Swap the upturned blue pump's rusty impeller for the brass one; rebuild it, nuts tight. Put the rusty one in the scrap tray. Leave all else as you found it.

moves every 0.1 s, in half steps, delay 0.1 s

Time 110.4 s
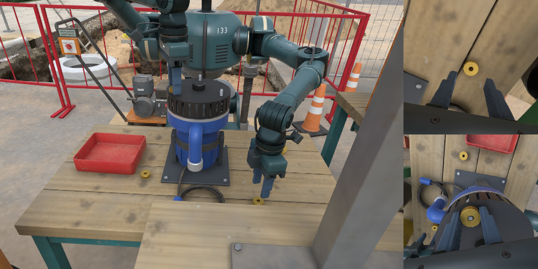C532 R484564412500600500454500589028e426504460 L542617376500600500522500402044e582552439

R500502500500380500500
R500502500500384500500
R500502500500384500500e492520488
R500502500500382500500
R502502500500382500500
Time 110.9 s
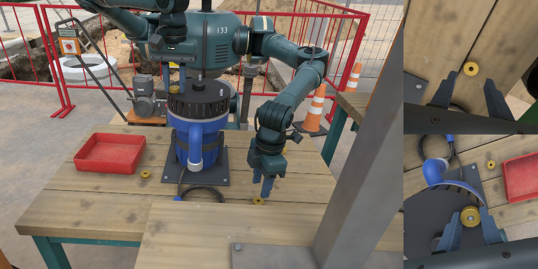C532 R484564412500600500401500488028e422512455 L542617376500600500522500402044e582552439

R502502500500382500500
R502502500500380500500
R502502500502380500500
R502502500502382500500e500518492
R502502500500382500500
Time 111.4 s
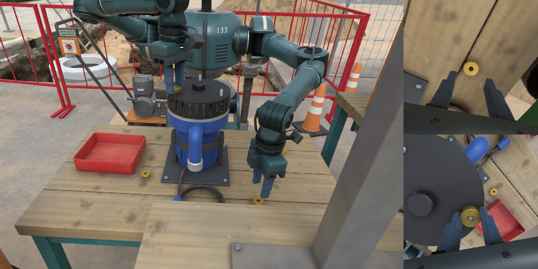C532 R484563412500600500456500410028e421518452 L542617376500600500522500402044e582552439

R502502500500382500500
R502502500502382500500
R502502500502380500500
R502502500502380500500e500514494
R502502500502382500500
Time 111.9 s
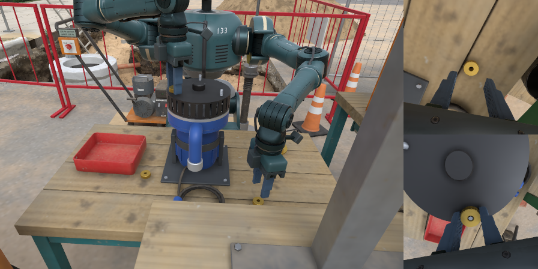C532 R483563412500600500560500420028e421523450 L542617376500600500522500402044e582552439

R502502500502382500500
R500502500502380500500
R500502500500382500500
R500502500500382500500
R500502500502382500500e502510496
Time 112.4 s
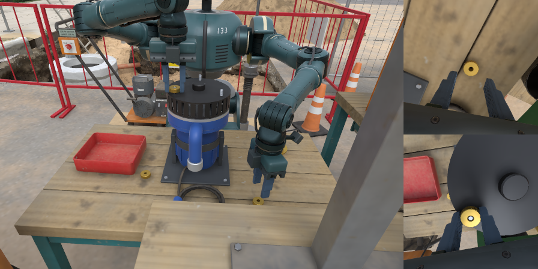C532 R483563411500600500599500517028e421528448 L542617376500600500522500402044e582552439

R500502500502390500500
R500502500500430500500
R500502500500476500500
R500502500500496500500
hold
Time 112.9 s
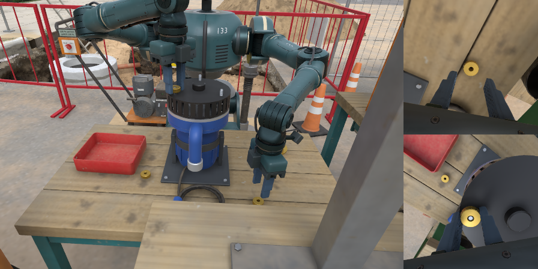C532 R484563411500600500569500573028e421530447 L542617376500600500522500402044e582552439

R500502500500508500510
R500502500500550500500
R500502500500594500500e498476508
R500500500500616500500e498462514
R500498500500618500500
